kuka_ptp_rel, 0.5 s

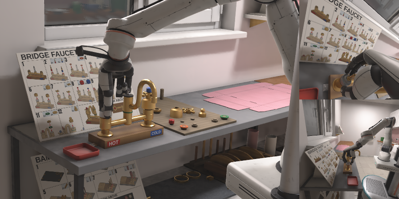R joints -54 21 98 -60 64 75, 510 431 113, 0 2 -100, 97 -26 -1, 42, tips 22 35 177, 34 98 178, 9 98 178, -14 57 94, -30 55 85. Torso joints 407. Base. Camera -927 921 559, 88 -39 -26, -39 -92 4

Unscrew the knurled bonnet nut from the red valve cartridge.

PTP_REL {A1 -1.56, A2 10.17, A3 -15.08, A4 -4.29, A5 27.14, A6 9.27}
GRIP(42.3)
